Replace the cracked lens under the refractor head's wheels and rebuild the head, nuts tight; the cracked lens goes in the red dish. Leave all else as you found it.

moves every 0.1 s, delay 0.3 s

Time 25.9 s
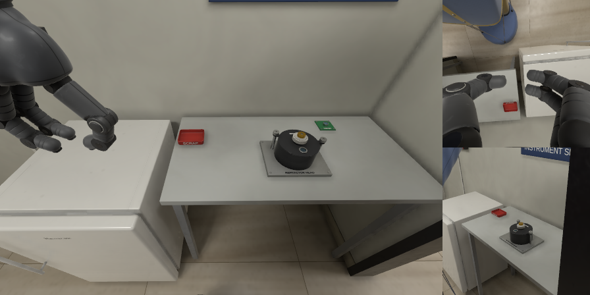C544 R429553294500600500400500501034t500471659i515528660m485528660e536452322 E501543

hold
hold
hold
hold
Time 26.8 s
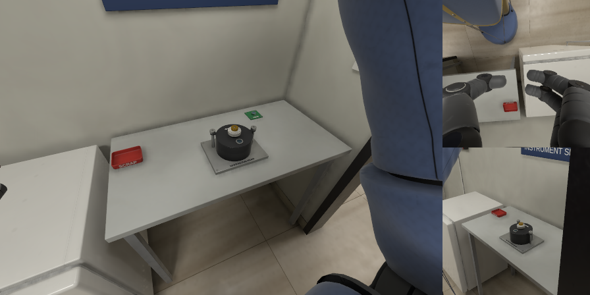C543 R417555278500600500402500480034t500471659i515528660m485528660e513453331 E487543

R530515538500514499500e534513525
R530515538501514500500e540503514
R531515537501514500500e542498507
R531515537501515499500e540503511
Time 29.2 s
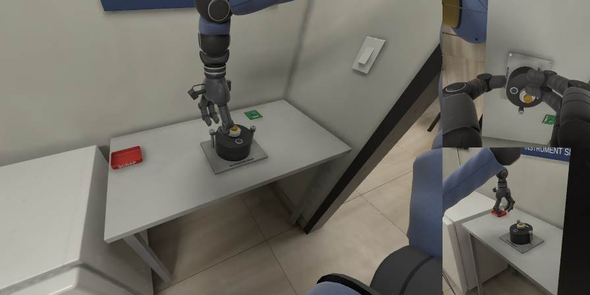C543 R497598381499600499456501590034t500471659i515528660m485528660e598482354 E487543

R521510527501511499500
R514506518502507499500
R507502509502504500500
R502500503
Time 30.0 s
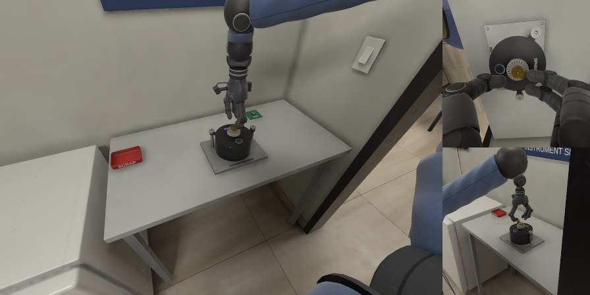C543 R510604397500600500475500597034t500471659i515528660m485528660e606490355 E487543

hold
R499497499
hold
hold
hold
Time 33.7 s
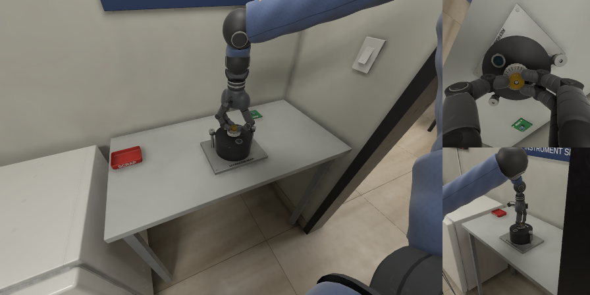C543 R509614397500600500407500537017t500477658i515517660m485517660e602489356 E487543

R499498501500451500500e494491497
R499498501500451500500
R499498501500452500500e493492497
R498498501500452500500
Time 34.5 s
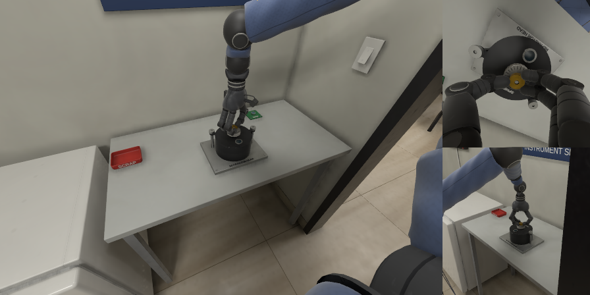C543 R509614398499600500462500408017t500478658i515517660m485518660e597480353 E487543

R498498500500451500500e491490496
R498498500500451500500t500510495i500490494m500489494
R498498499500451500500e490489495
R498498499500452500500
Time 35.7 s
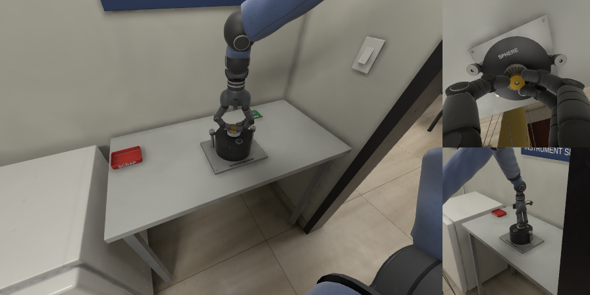C543 R508614397500600500599500514017t500478658i515517660m485518660e585466345 E487543

R500497500500454500500t500502499i500498499m500498499e501501501
R500497500500456500500t500499500i500501500m500501500e500502502
R499498499500471500500t500498500i500503500m500503500
Rt500497500i500504500m500504500
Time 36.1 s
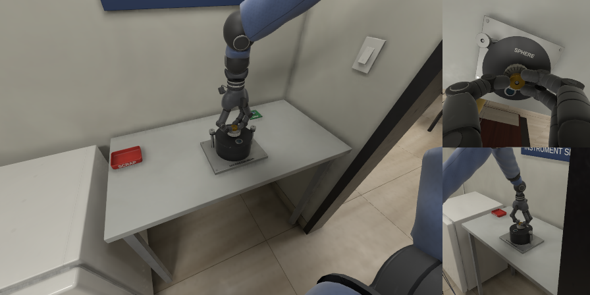C543 R508614397500600500567501575018t500477659i515517660m485518660e585465345 E487543

R500498499t500496500i500507500m500506500
Rt500495500i500507500m500507500
Rt500497500m500504500
Rt500500499
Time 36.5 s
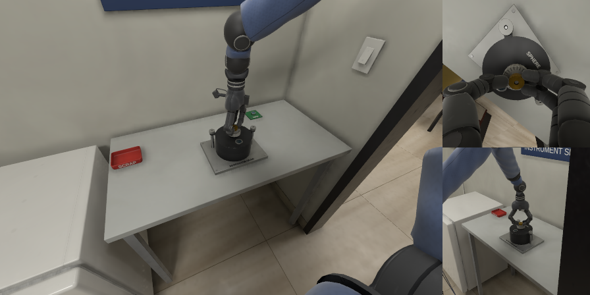C543 R508614397500600500537500593024t500474659i515520660m485521660e585465345 E487543

R498499499500509500500t500501500e511515510
R498499499500528500500e533541523
R500500499500543500500e544561531
R501500499500548499500e534554526
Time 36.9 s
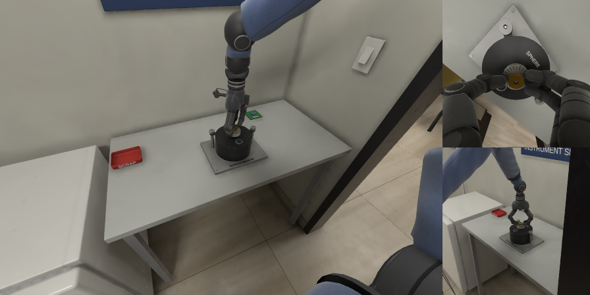C543 R509614397500600500539500592033t500471658i515526660m485526660e587467346 E487543

R500499499500548499500
R497498498501547499500
R497498498501547499500e505511505
R499499499500547500500
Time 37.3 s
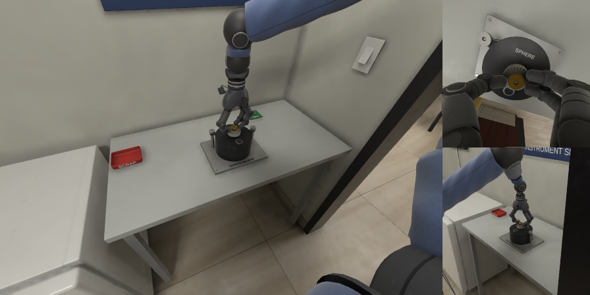C543 R508614397500600500590501543032t500471659i515527660m485526660e600487355 E487543

R501500500500547500500e504512505
R500500500500547500500
R499499499500547500500e504510504
R499498499501546500500
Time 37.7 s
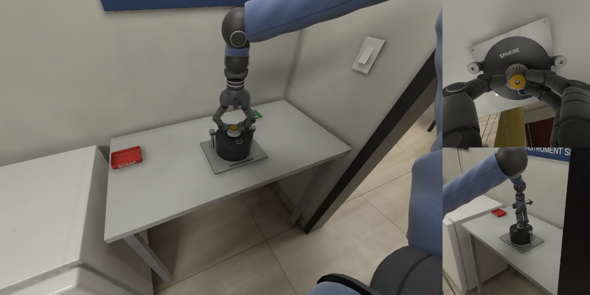C543 R509614398500600500596500473032t500471659i515527660m485526660e603491358 E487543

R499498498501544499500
R500499498500543499500e500503502
R500499499500545500500e500500500
R499498499500546500500
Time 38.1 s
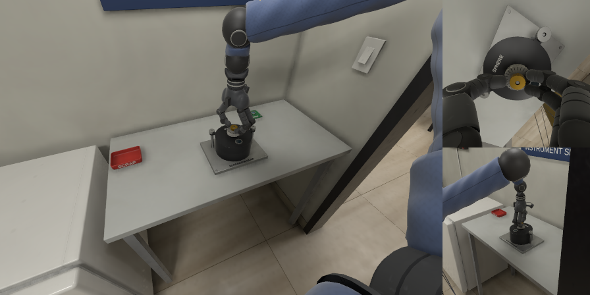C543 R509614398500600500556500417032t500471659i515527660m485526660e604495359 E487543

R500499499500547500500e504511504
R500500499501547500500
R499499498501546500500e504509503
R499499498500547500500
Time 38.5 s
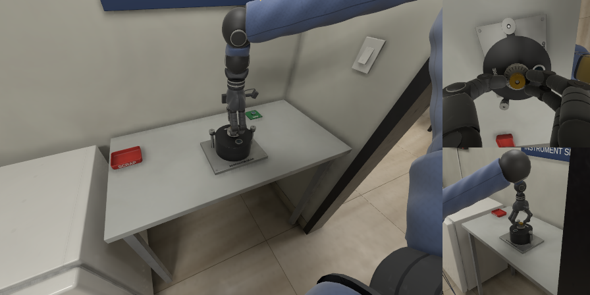C543 R509614398500600500499500400032t500471659i515527660m485526660e605496360 E487543

R499498499500547500500
R500499499500546499500e503509503
R500499498500547499500
R499498498500547500500e503507502
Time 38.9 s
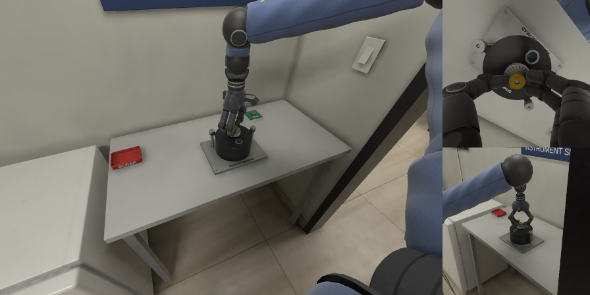C543 R509614398500600500434500425032t500471659i515527660m485526660e607500361 E487543

R499499498501547500500t500505500i500495500m500495500
R500499498501547500500
R499499498500547500500t500505500i500495500m500495500e503509503
R499499498500547500500t500499500i500495500m500495500
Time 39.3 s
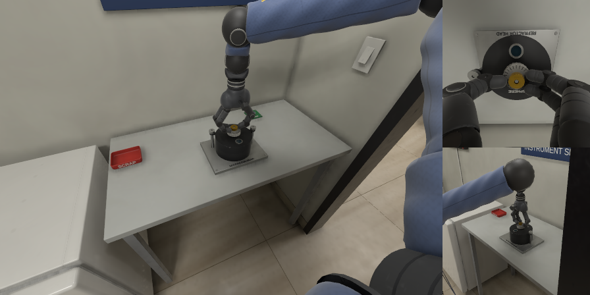C543 R509614398500600500401500487032t500472659i515526660m485526660e607503362 E487543

R498499498500546499500i500495500m500495500
R498498499500533500500i500495500m500495500e501506502
R499498499500514500500t500502499i500499499m500499499
Rt500506497i500498498m500498498
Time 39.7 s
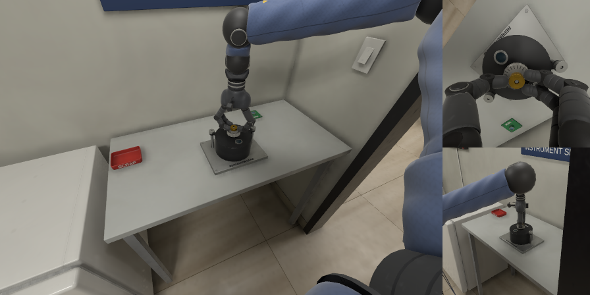C543 R509614397500600500421500562023t500474659i515520660m485520660e608507363 E487543

Rt500507497m500498498
R499499499501499500500t500507497i500495498m500495498
R499498499501485500500
R499498499500466500500
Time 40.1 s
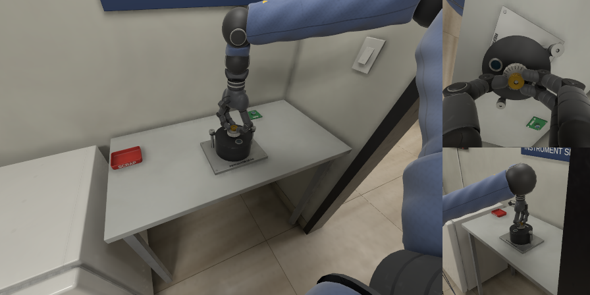C543 R509614397500600499430500571020t500476658i515518659m485519660e608506363 E487543

R499498499499456500500t500507498e499495498
R499498500500453500500t500507497i500494498m500495498
R499498500500453500500t500509496i500493497m500494497e498494498
R499498499500453500500
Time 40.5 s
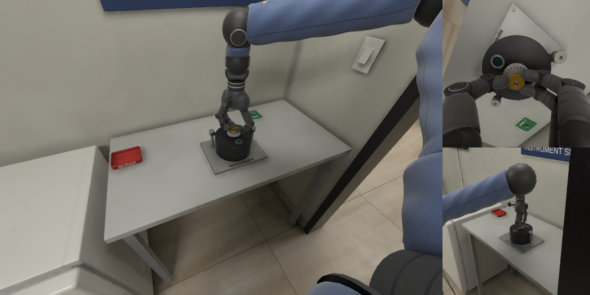C543 R509614397500600500410500544019t500476658i515518660m485518660e608505362 E487543

R499498499500453500500i500492497m500493498e498494498
R499498500500453500500
R499498500500453500500e497494498
R499498500500454500500
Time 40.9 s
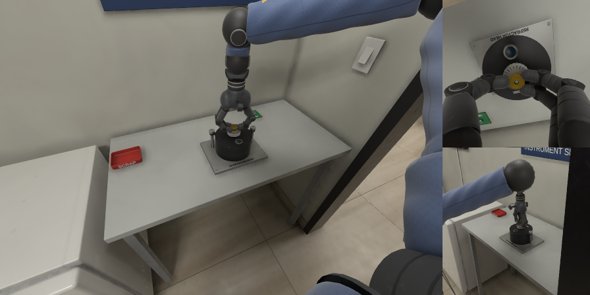C543 R509614397500600500403500474018t500477658i515518660m485517659e607502361 E487543

R499498500500454500500
R499498500500453500500e497493498
R499498500500453500500
R499498500500453500500
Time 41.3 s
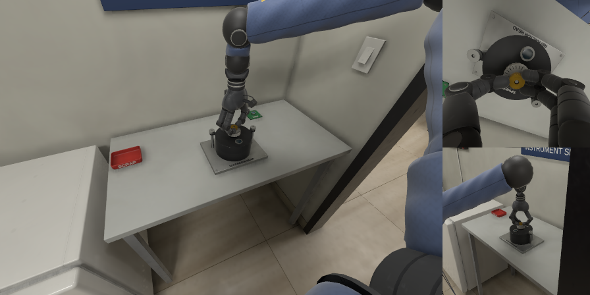C543 R509614398500600500451500413018t500477658i515518660m485517660e606499360 E487543

R499498500500453500500e496493498
R499498500500453500500
R499498499500453500500e496492497
R499498500500453500500
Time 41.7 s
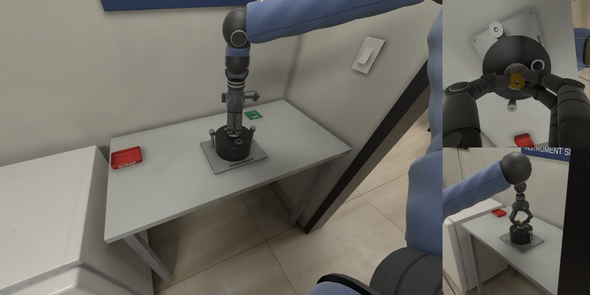C543 R509614398500600500512500401018t500477658i515518660m485518660e604495359 E487543

R499498500500454500500
R499498500500454500500e497492497
R499498500500453500500
R499498500500453500500e496491496
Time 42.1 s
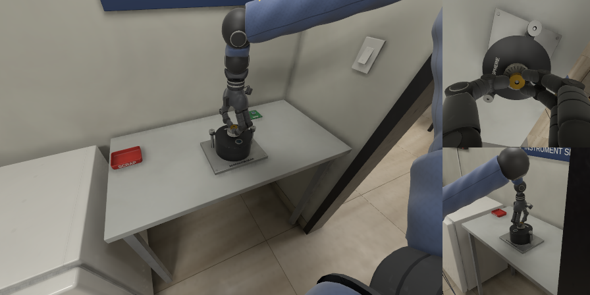C543 R508614397500600500574500433018t500477658i515518660m485518661e603491358 E487543

R499498500500453501500
R499498500500453500500
R500498500500453500500e496492497
R499498500500453500500
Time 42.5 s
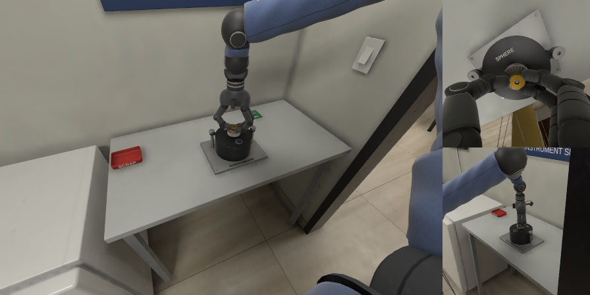C543 R508614397500600500600500507018t500477658i515518660m485518661e601487356 E487543

R499498500499453500500t500505498i500495498m500496498e495491496
R499498500499453500500t500501500i500499500m500499500
R499498500500458500500t500499500i500502500m500502500
R499498499500475500500t500498499i500503500m500503500
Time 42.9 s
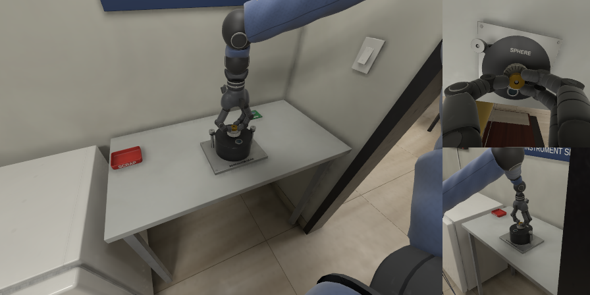C543 R509614397500600500577500564018t500477658i515518660m485517660e598482354 E487543

R499499499t500497499i500504500m500504500
R499499499500499500500t500495500i500508500m500508500
Rt500495501i500506500
Rt500498500m500505499
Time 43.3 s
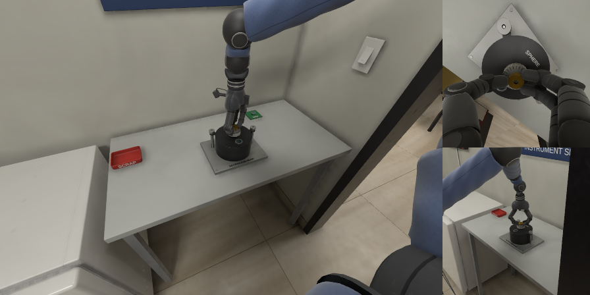C543 R509614397500600500538500593023t500474659i515520660m485520661e597480353 E487543

R499499498500500500500t500501500
R499499498500509500500t500502500e506512506
R499499499500528500500t500502500e512522510
R500499500500542500500
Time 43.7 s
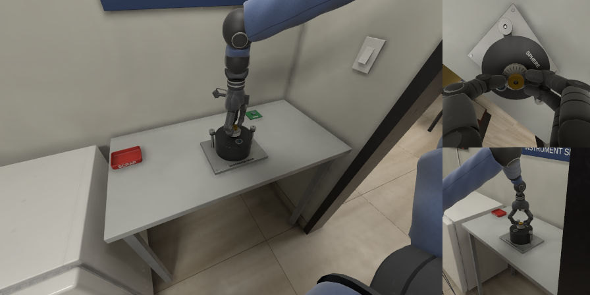C543 R509614397500600500537500593034t500470658i515526660m485527660e597480353 E487543

R499499499500546500500
R498498499501547500500
R498499499501547500500e504511505
R499499499500547499500
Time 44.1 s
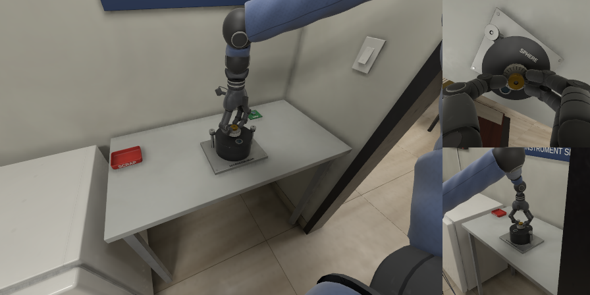C543 R508614397500600500580500560032t500472658i515526660m485527660e601487356 E487543

R499498499500547500500
R500499499500547500500e505511504
R500499499500547500500
R499498499501547499500
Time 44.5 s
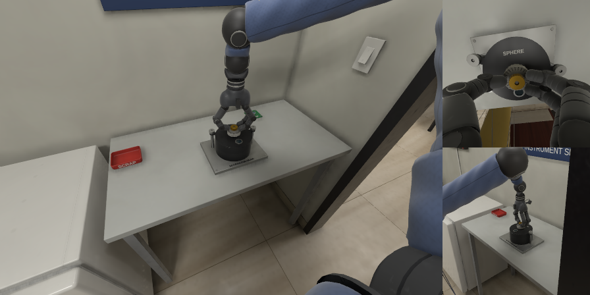C543 R508614397500600500600500502032t500472658i515526660m485527660e603492358 E487543

R499499499501546499500e500503502
R499499499500544500500e500499500
R499498499500543500500
R500499499500544500500e504510503
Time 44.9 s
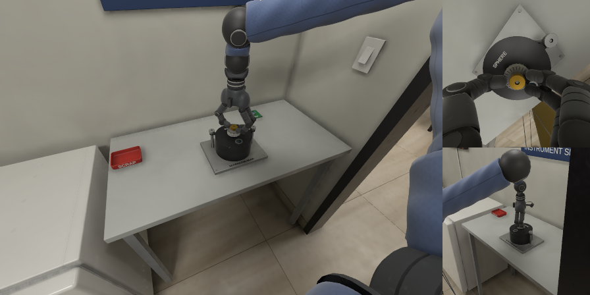C543 R508614398500600500576500435032t500472658i515526660m485527660e604494359 E487543

R500500499501546500500
R500499499501547500500e504510503
R500498499500547500500
R499498499500547500500e503509504
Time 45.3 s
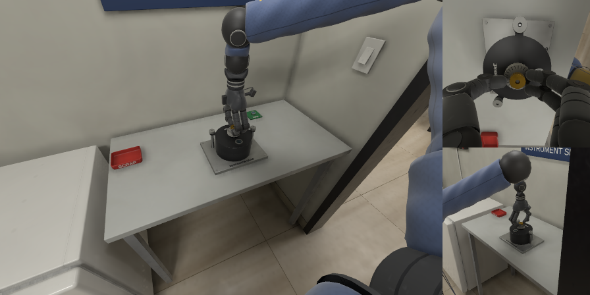C543 R509614398500600500519500402032t500472658i515526660m485527660e605497360 E487543

R499499498500547499500
R500499498500547499500
R500499498500547500500e504510502
R500498498501547500500
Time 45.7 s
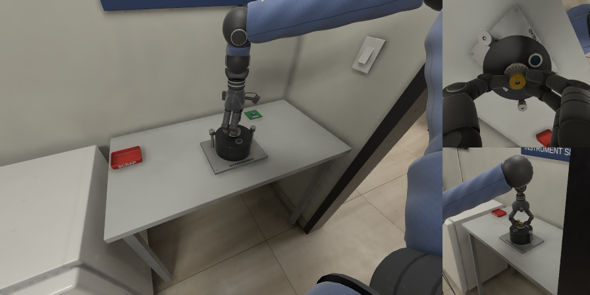C543 R509614398500600500450500413032t500472658i515526660m485527660e606500361 E487543

R499498498501546500500e503508502
R499499498500546500500t500504500i500495499m500496500
R499499499500547500500t500505500m500495500e502508503
R499499499500547500500i500495500
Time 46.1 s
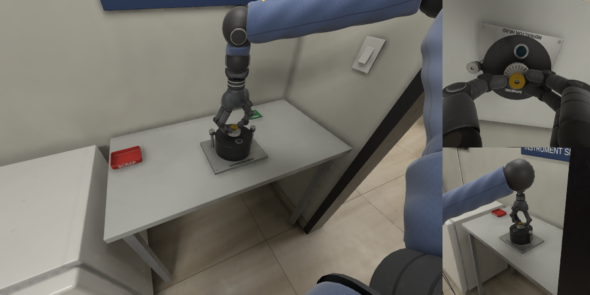C543 R509613397500600500405500468032t500472658i515526660m485527660e608503362 E487543

R499499498500547500500t500498500i500495500m500495500
R499499498500547499500i500495500m500495500e501508503
R499499498501534499500i500495500m500495500
R498498498501515500500i500501500m500495500
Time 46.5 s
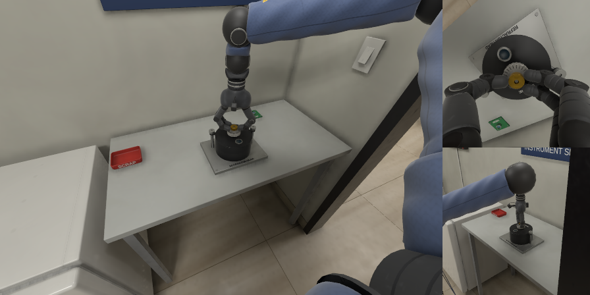C543 R509614397500600500407500538024t500475659i515521660m485522660e609507363 E487543

Rt500502500i500499500m500500501
Rt500505499i500497499m500498499
R500499499t500508497i500494497m500496497
R500499499500487500500t500508497i500494497m500494497
